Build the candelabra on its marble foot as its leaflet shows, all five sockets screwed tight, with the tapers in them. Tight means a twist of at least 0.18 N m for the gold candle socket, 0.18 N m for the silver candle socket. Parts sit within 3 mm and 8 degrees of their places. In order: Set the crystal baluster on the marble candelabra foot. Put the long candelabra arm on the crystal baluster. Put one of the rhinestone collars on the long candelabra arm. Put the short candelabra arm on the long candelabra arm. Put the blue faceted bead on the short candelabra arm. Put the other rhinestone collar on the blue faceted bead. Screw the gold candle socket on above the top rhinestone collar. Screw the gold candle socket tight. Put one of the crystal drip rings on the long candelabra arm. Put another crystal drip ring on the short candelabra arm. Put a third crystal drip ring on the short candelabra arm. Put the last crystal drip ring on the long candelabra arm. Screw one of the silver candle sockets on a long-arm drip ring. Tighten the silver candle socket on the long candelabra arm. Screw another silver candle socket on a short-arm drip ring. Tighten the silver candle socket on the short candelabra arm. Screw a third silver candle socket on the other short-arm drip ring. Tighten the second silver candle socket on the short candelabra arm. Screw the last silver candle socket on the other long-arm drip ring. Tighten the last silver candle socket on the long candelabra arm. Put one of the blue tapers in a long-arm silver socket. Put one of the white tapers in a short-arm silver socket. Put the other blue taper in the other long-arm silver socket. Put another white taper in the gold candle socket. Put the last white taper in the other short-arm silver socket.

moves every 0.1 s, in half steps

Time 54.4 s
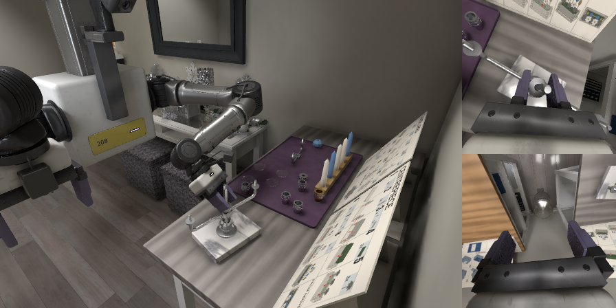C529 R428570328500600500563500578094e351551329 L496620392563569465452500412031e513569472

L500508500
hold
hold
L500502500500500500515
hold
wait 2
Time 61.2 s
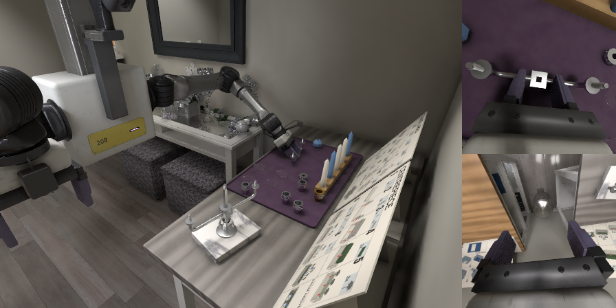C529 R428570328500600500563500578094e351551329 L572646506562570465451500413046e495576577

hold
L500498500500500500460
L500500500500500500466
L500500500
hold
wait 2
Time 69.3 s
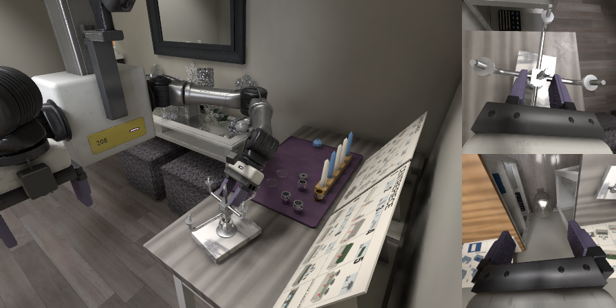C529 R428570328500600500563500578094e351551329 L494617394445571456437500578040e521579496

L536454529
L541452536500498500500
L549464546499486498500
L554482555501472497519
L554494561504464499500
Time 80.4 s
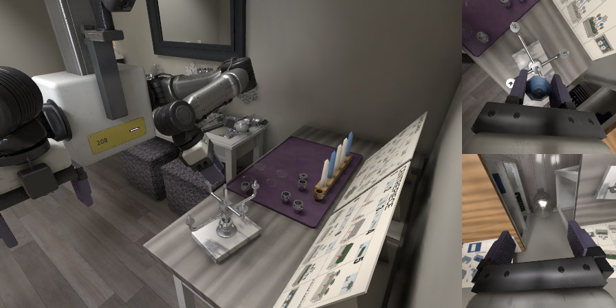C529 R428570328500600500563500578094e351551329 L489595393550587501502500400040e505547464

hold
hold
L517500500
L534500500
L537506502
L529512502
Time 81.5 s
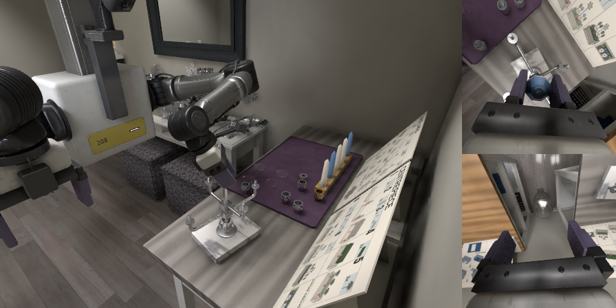C529 R428570328500600500563500578094e351551329 L497599393550587501502500400040e508550466

L500514500
hold
hold
hold
L500516500
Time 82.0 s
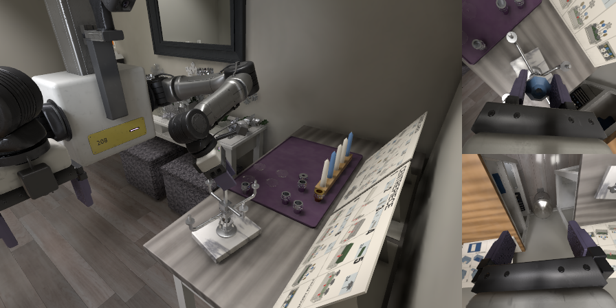C529 R428570328500600500563500578094e351551329 L497601393550587501502500400040e508551466

L500532500
L500544500
L500546500
L500536500
L500526500
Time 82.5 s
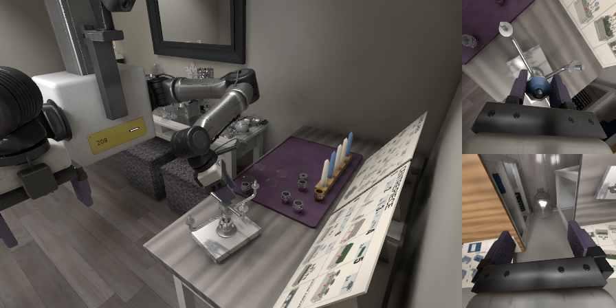C529 R428570328500600500563500578094e351551329 L497611393550587501502500400040e509557465

L500518500
L500514500
L500508500
hold
hold
L500502500501500502513
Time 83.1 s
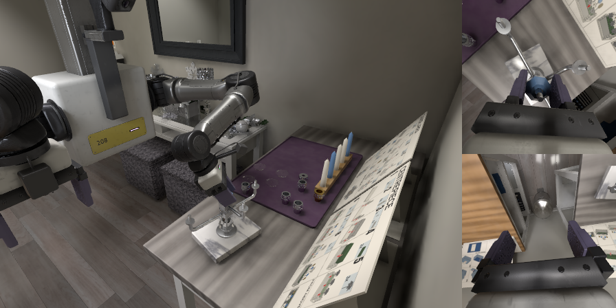C529 R428570328500600500563500578094e351551329 L497614393550587501502500400040e509558465

hold
hold
hold
hold
hold
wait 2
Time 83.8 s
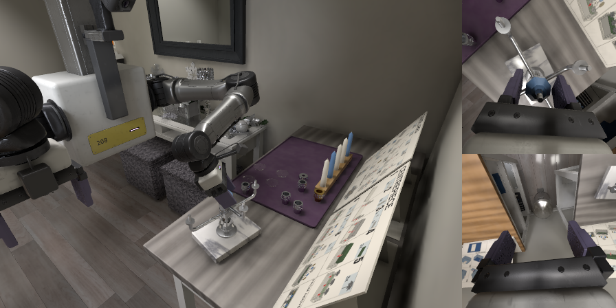C529 R428570328500600500563500578094e351551329 L497614393549587501502500400053e509559465

L500478500
L504454501
L524436506499500503500e504458522
L544428516498500507500e512458540
L564428524499500509500
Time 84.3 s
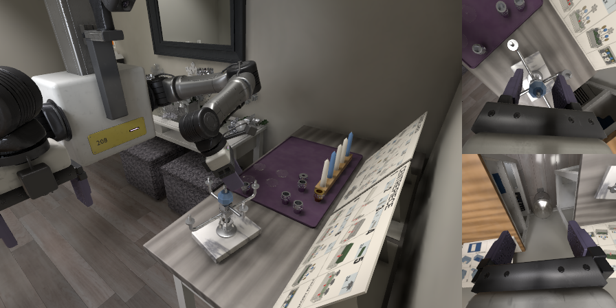C529 R428570328500600500563500578094e351551329 L503599395547588501502500400053e510551470

L576436528500500511500
L581450537500500513500
L583468547500500513500
L581496558500500513500
L577520566498500513500
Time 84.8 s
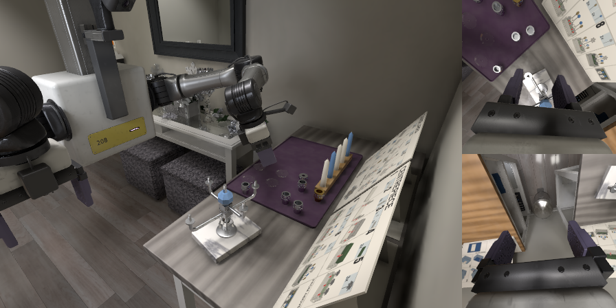C529 R428570328500600500563500578094e351551329 L523591406537593501502500400053e516549487

L570538570499498515500
L562548571501498515500
L556556571500500513500
L553560570500500511500
L551562571500500511500e507528566
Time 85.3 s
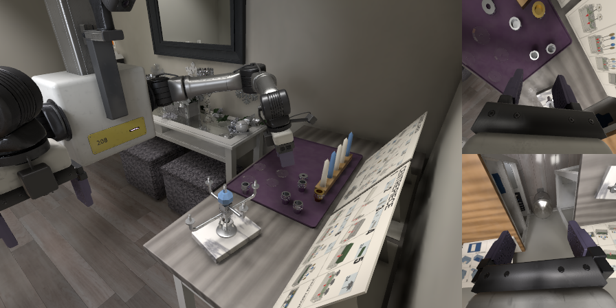C529 R428570328500600500563500578094e351551329 L542606427523597501503500400053e521559507

L550564569500500513500
L550564569500500513500
L550564569500500511500
L549564570500500511500
L549564570500500513500
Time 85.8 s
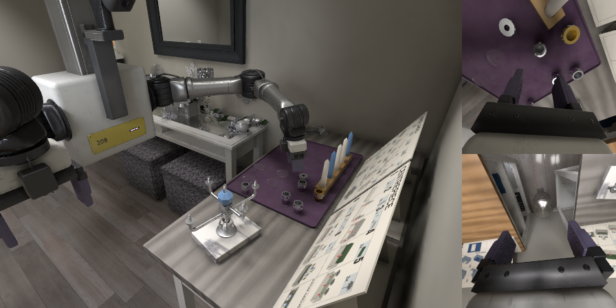C529 R428570328500600500563500578094e351551329 L555623446512599501502500400053e522568521

L550562569498500513500
L550560569498500511500
L545556565500500511500
L539550554501500508500
L528536537500500506500
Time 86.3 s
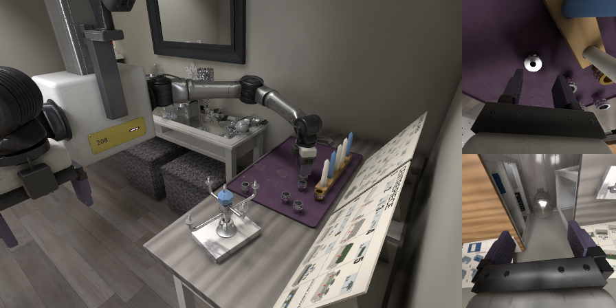C529 R428570328500600500563500578094e351551329 L568639463501600500502500400053e521576528

L516520522
L509510512
L505504507
L503502501
hold
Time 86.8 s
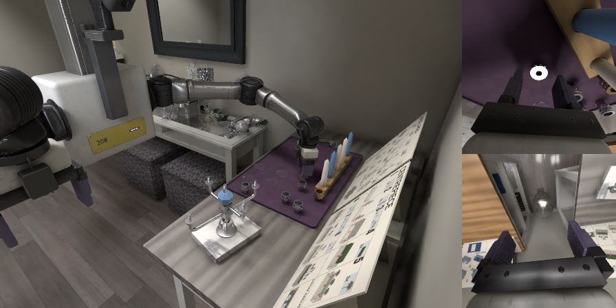C529 R428570328500600500563500578094e351551329 L570641465501600500502500400053e521577529

hold
hold
L498520501
L500538500
L500540500501500502500
L500528500
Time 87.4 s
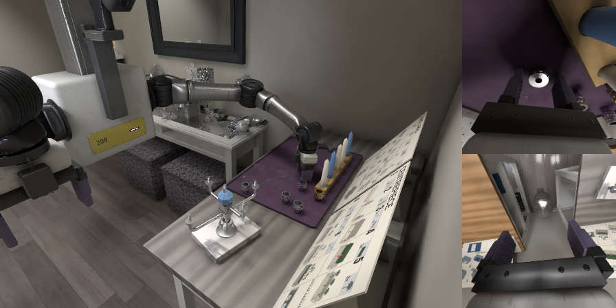C529 R428570328500600500563500578094e351551329 L569647465500600500502500400053e521580528

L500516500
L500504500
hold
L500500500500500500460
L500500500500500500460
L500500500500500500460
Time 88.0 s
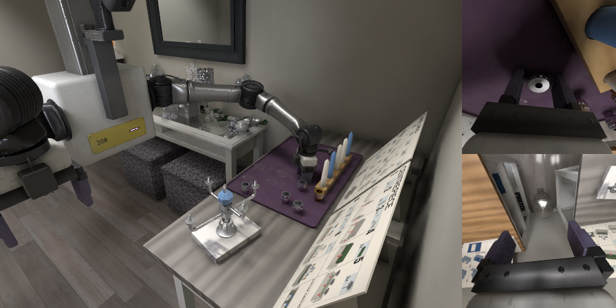C529 R428570328500600500563500578094e351551329 L569649465500600500502500400047e521581527

L500500500500500500460
L500500500500500500462
hold
hold
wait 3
L494480496e499484504
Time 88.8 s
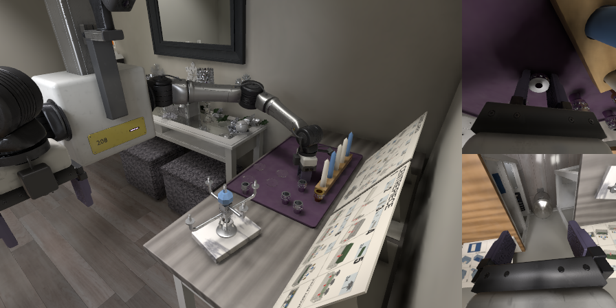C529 R428570328500600500563500578094e351551329 L569649465500600500502500400032e521581527

L483460489e502474506
L461448474
L439446460
L427442452
L424442449
